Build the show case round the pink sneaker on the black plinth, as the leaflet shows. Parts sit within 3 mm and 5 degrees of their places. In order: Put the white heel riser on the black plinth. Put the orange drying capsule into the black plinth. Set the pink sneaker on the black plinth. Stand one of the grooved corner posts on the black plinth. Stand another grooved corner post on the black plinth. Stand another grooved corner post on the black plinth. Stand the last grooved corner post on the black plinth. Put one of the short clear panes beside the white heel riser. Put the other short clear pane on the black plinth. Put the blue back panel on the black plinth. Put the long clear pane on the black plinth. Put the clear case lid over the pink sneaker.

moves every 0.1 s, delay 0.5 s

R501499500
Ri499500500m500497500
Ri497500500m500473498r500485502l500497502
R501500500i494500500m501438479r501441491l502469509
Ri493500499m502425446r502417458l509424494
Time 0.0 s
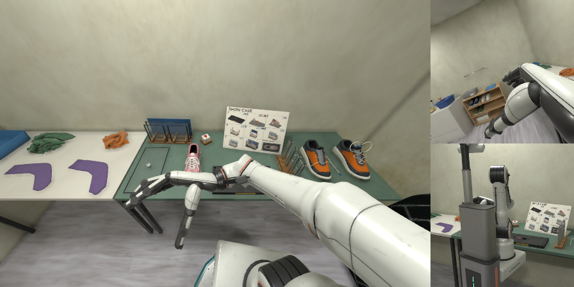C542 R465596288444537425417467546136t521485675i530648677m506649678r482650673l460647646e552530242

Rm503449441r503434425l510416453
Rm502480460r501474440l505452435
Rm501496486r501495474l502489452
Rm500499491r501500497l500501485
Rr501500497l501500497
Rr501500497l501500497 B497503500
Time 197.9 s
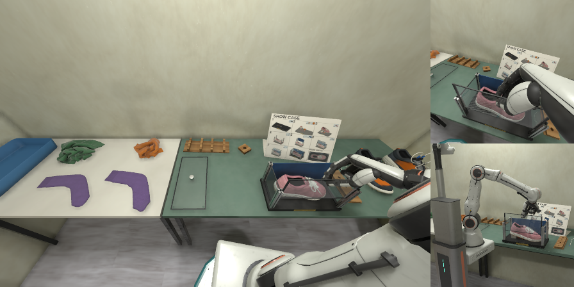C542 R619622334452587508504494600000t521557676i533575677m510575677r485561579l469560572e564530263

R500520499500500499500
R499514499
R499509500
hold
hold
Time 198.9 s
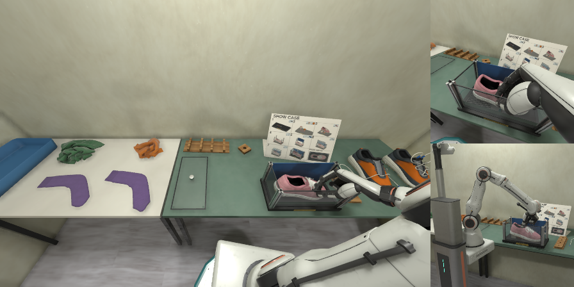C542 R619642335452588508504493600000t521557676i533575677m510575677r485561579l469560572e573533267

Rt500499500i500502500m500502500
Rt500498500i500502500m500502500
Rt500495500i500506500m500506500r500499502l500499502
Rt500492500i500508500m500508500l500500504
Rt500494500m499506500r500498508l501498505
Rr500498506l502497508
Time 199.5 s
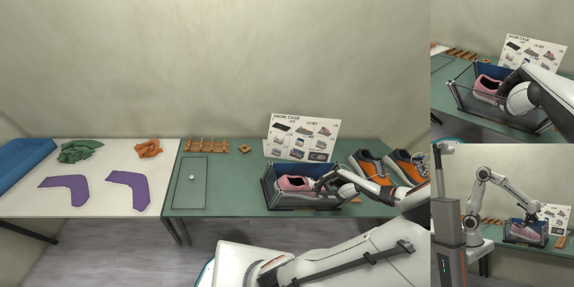C542 R619642335453588508504493600001t521555676i533577678m510577678r485561579l469560572e573533267

Rr500499503l502496505
Rr501498505l501498504
Rl500500503
Rr500499504l500500502
Rr499500502l501500502
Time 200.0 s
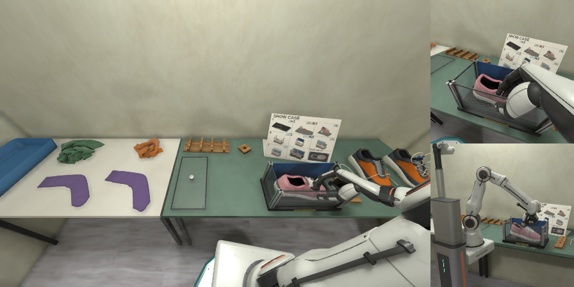C542 R619643335452588508504493600017t521547676i533585678m509586678r486558585l469558577e573533267

R499498499r500501502l501500501
R499490499r500501502
R500481500
R500473500
R499470500
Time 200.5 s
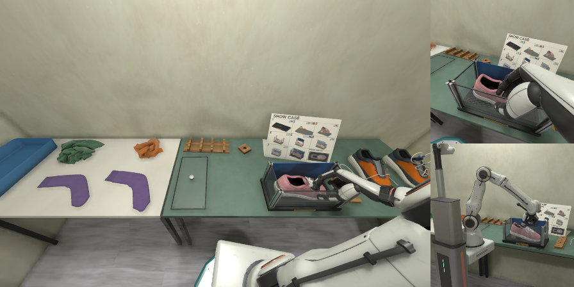C542 R619643335452588508504493600018t521547676i533586678m509586678r486556592l469555584e573533267

R499475500
R499484500
R500493500
R500497500
hold
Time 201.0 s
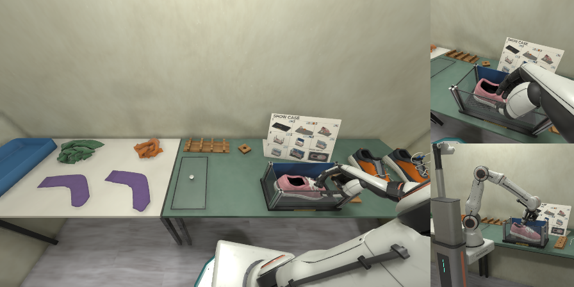C542 R619634334453588508504493600018t521547676i533586678m509586678r486557594l470556585e569532265

hold
R499500500
Rt500493502i500509503m499496497
Rt500475504i498530505m498481479
Rt500454502i496547502m499473452
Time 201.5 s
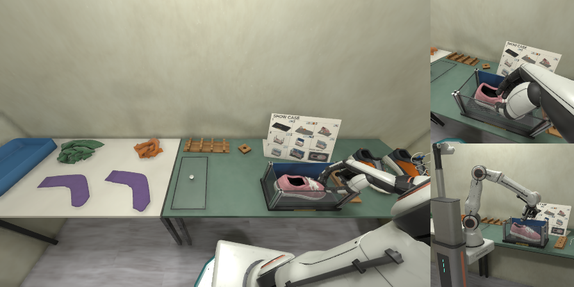C542 R619628334453588508504494600018t521547676i533586678m509586678r486557594l470556585e566531264

Rt500451498i492546496m501483441
Rt500464495i492530494m502498456
Rt501483496i493513495
hold
Ri498503499
Rt500499500m500500499
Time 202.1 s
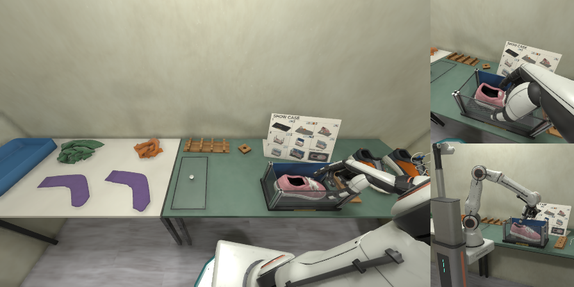C542 R619628335453588508504494600062t521510680i530628682m507560638r486557594l470556585e566531264

hold
hold
R497493500500499500500t500503501i500497501
R492486502500498501500t500508501i500491501
R479483507500497501500t500513501i500488501
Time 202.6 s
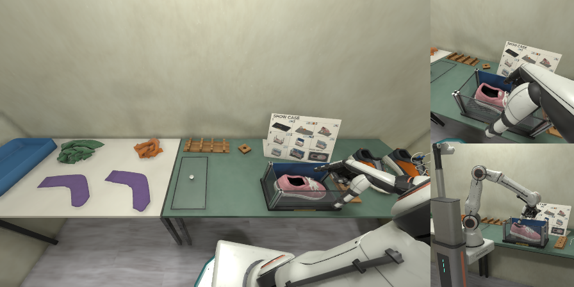C542 R619628335453588508504494600097t522485675i522645677m509562606r486557594l470556585e566531264

R464485511500495501500t500512500i500489500
R454491514499494502500t500512500i500489500
R449499516499493502500t500513500i500488500
R448505516500493503500t500513500i500488500
R448508515500493503500t500512500i500488500
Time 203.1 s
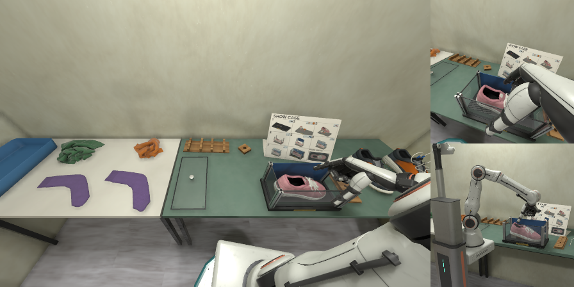C542 R617624335452587507502494600088t522491677i522639678m509562605r486557594l470556585e564530264

R449510515500493503500t500511500i500488500
R449511516500492503500t500510500i500488500
R449512516499492503500t500510500i500488500
R449513516499492503500t500509500i500489500
R449514516500492503500t500509500i500495500
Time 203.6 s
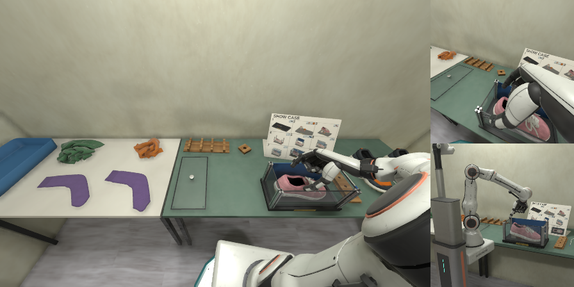C542 R591623343449586499490495599057t522512677i522620678m509562605r486557594l470556585e553528260

R450514516500492503500t500502499i500496499
R450515515500492503500t501513498i502484497m500500497r500501497l500500497
R449515516500492503500t500503500i500499500m499500500r499500500l500499500
R450515516500492503500t500501501i499504501m500500501r500500501l500500501
R450514516499492503500m500500502
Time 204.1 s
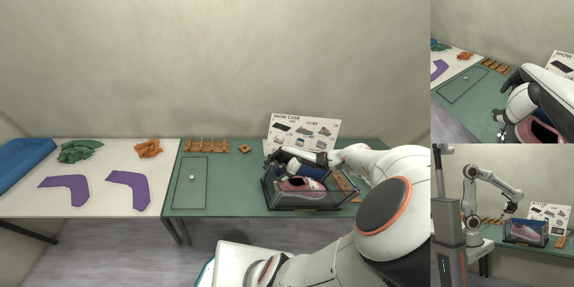C542 R563629351446584488474497597032t522528677i522601678m509562605r486557594l470556585e550528260

R450514516499493503500
R450515516500493503500
R450515515500493502500
R450515515499493502500
R450516516499493502500
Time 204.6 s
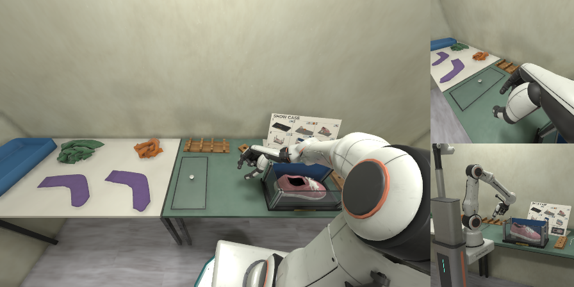C542 R536637359446581476458498591024t522534676i522598678m509562605r486557594l470555585e553529268

R450517516500493503500
R451517515500494503500
R452517515500494502500
R452520515500495502500
R454521515499495502500
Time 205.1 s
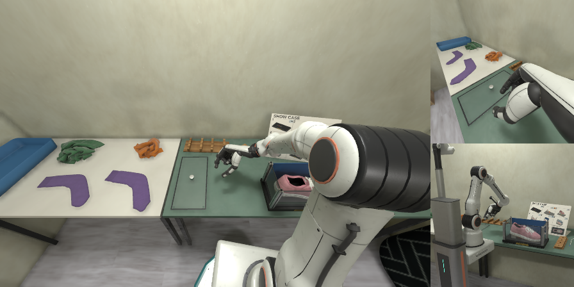C542 R508645368448578465444500583025t522534677i522598678m509562606r486557594l470556585e552533284

R460523512500496502500
R469523510500497502500
R481523505
R492522502501500501500
R498517500
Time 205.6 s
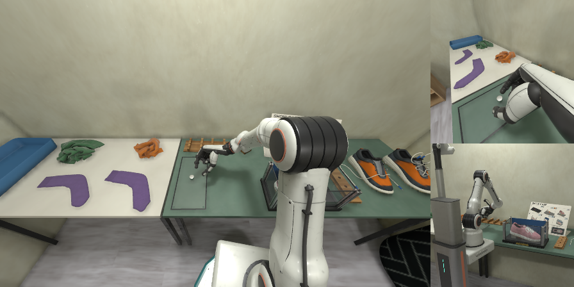C542 R481655375452575455432501574025t522534677i522598678m509562606r486557594l470556585e545541302

R501511500
R501505500
hold
hold
hold
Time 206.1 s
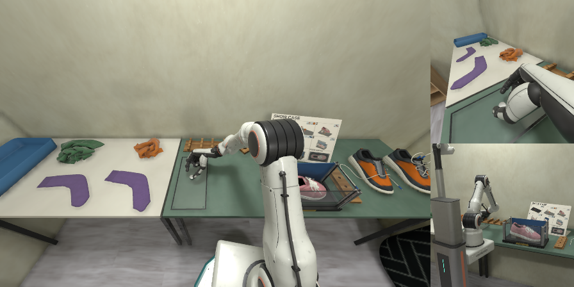C542 R469668379454574451428501569025t522534677i522599678m509562606r486557594l470556585e538551315

hold
hold
R502498498
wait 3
R501504499
R502510499499500500500
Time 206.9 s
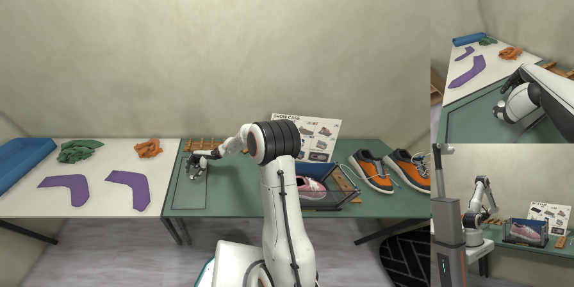C542 R469670379453574452429500570025t522534677i522599678m509562606r486557594l470556585e537553317

R502515500
R501516500
R501513498
R501507498
R501503499
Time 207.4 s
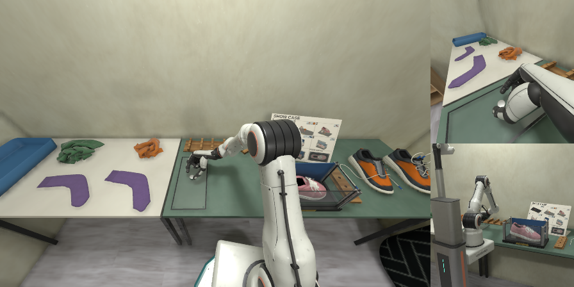C542 R470671379453574452429500570025t522534677i522599678m509562606r486557594l470556585e538553317

hold
hold
Rt500504500i500498500
Rt500507500i500495500
Ri499495500
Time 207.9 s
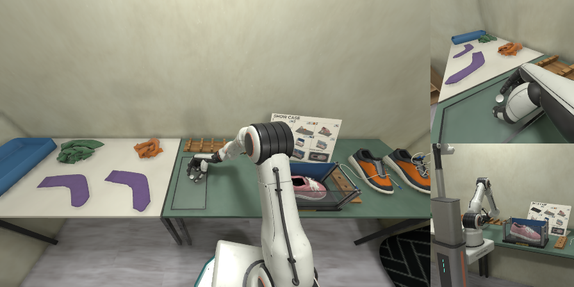C542 R470678379453574451429501570025t522534677i522599678m509562606r486557594l470556585e537557321

Rt499505500i499495500
Rt500504500i500495500
Rt500504500i501494500
Rt500504500i500494500
Rt500504500i500499500
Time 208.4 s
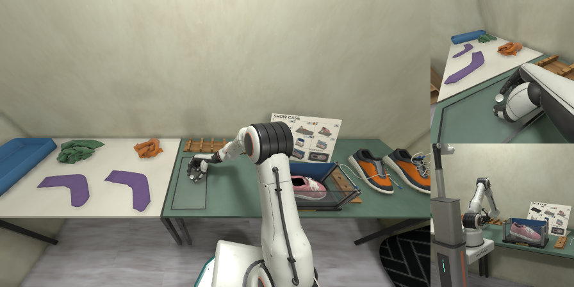C542 R470678379453574452429501570018t522539677i522595678m509562605r486557594l470556585e537557321

Rt500504498i500494498m500500499r500500499l501500499
Rt501513496i502486495m500500496r500500496l501501497
Rt502520494i504478493m500499495l501500496
Rt502522493i504478493m500500495r500500496l501500496
Rm500500495r500500496l501501496
Rm500500496r500500496
Rm500500496r500501496l500501497
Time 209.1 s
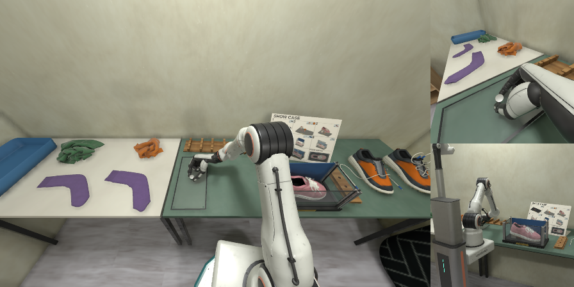C542 R470678379453574452429501570010t521544677i522590679m509562605r486557594l470556585e537557321

Rm500500496r500501496l500501497
Rm500500496r499501496l500501497
R500497499m500500496r499501496l500501497
R500491499
R501484499m500501497r500502498l500501498
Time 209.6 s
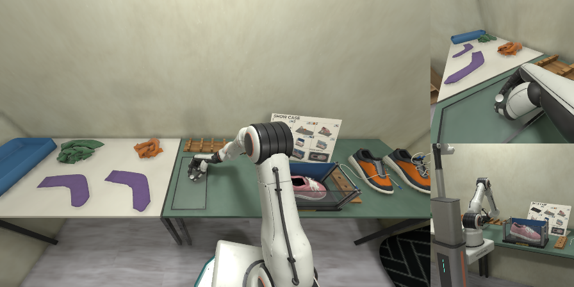C542 R470678379453574452429501570008t522546676i523588678m509562597r486557587l470557578e537557321

R501482499
R501485500
R501491500t504521494m500501499r499502499
hold
hold
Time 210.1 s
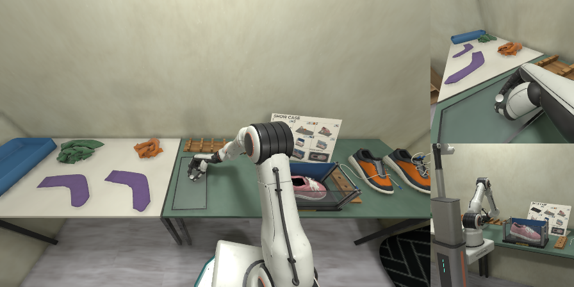C542 R470677379453574452429501570008t521546676i523588678m509562591r486558581l469559574e537556320

hold
R501491499
R502483499500502500500
R507470498500505500500
R512460496500507500500
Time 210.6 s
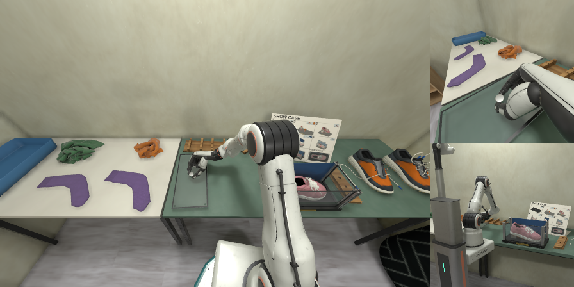C542 R470672379453574452429501570009t520546676i523588678m509564589r485561580l469559572e538554318

R521455495500509500500
R529456493500511500500
R536459492500512500500
R541464491499513500500t505521493
R545469490499513500500
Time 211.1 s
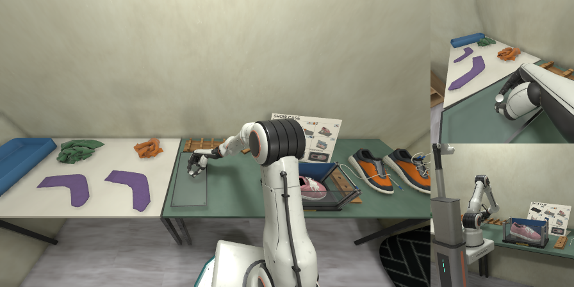C542 R471666379451574453431501573009t520546676i523588678m509564589r485561580l469559572e539549313

R548472489499513500500
R549476489499513499500
R550479489499514499500
R551482489499515500500
R551484488499515500500
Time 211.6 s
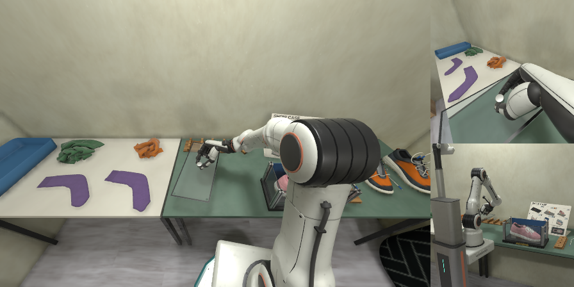C542 R486644376442574466449500586009t521546676i523588678m509564589r485561579l469559572e546535291

R551486488499515499500
R552487489499515499500
R552488489498515499500
R553488488498516499500
R552488488499516499500
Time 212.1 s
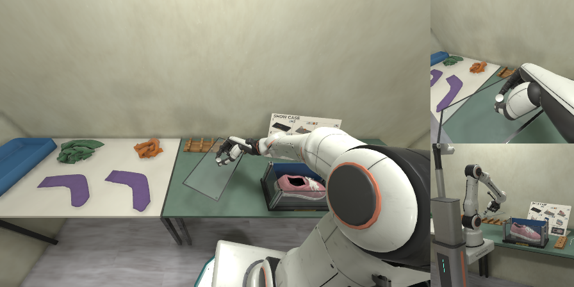C542 R512631372434574483476500597009t522546676i523588678m509564589r485561579l469559572e549529268

R551489489499515499500
R552489489499515499500
R552489489499515499500
R552489489499515499500
R552490489499515499500
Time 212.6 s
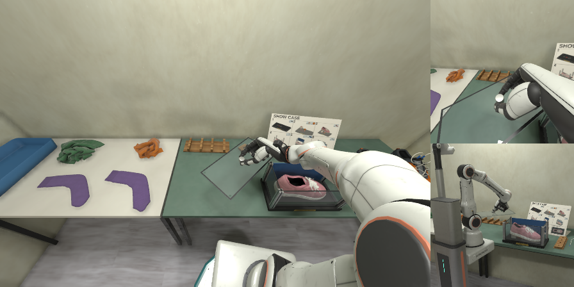C542 R540625367432573503507502600009t522546676i523588678m509564589r485561579l469559572e545528252

R552491489499515500500
R551492489499515500500
R551493490499514499500
R553494490499514499500
R553498490499513499500
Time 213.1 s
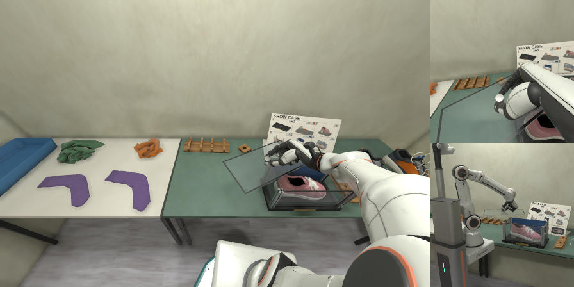C542 R568619362436573523536502593009t522546676i523588678m509564589r485561579l469559572e538529247

R551501490499512499500
R546508491499511500500
R540513492499510500500
R526519494499507499500
R513520496500505499500
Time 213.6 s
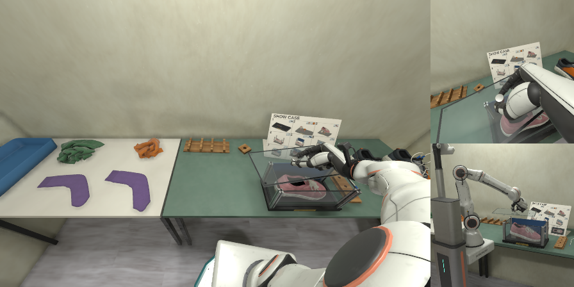C542 R596615357444573539560503580009t522546676i523588678m509564589r485561579l469559572e537529250

R504517498500503499500
R502510499
R500504500
hold
hold
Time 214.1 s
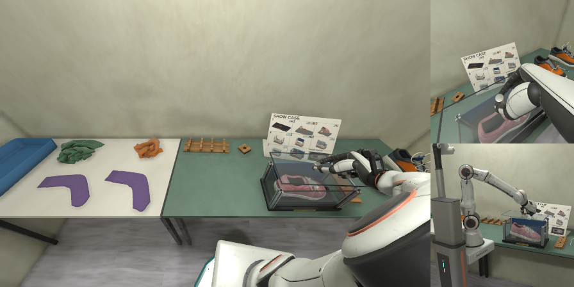C542 R618621353452574547573504568009t522546676i523588678m509564589r485561579l469559572e545528256

hold
hold
hold
R499499500
hold
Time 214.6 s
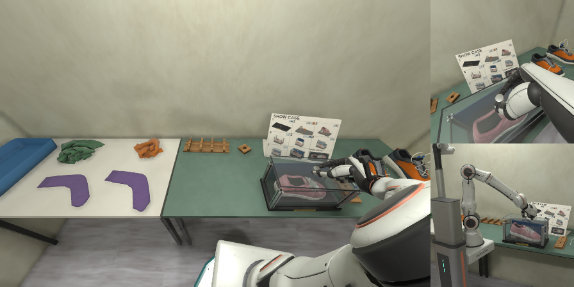C542 R620626353453574549575504566009t522546676i523588678m509564589r485561579l469559572e548528257

hold
hold
R500501499501498499500
R499504499502497497500
R499505500502497497500
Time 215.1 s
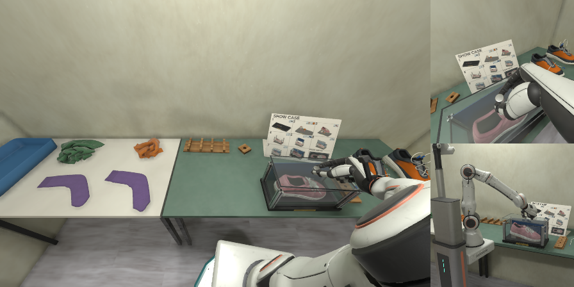C542 R620626353454574549575503566009t522546676i523588678m509564589r485561579l469559572e548528257

R499504499
R500501499500499500500
hold
hold
hold
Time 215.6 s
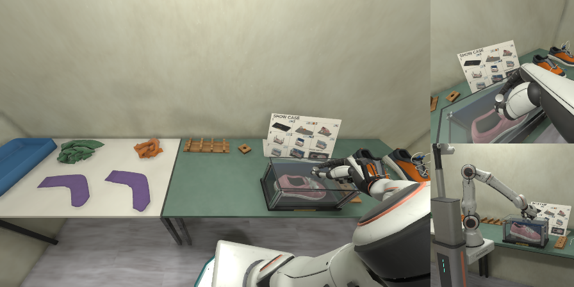C542 R619628353454574549573500568009t522546676i523588678m509564589r485561579l469559572e549528258

R499500500
R499501500
R499502499
R500503499
R500504499
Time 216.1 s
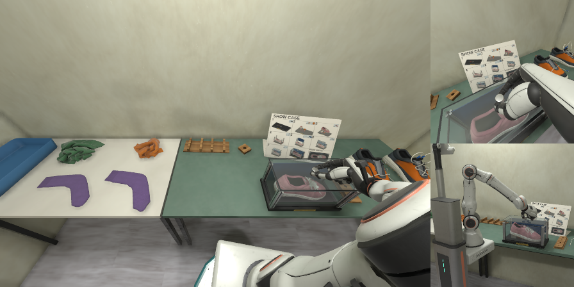C542 R619629353454575548572500570009t522546676i523588678m509564589r485561579l469559572e550528258

R500504499
R500504499
R500503499
R499502500
hold
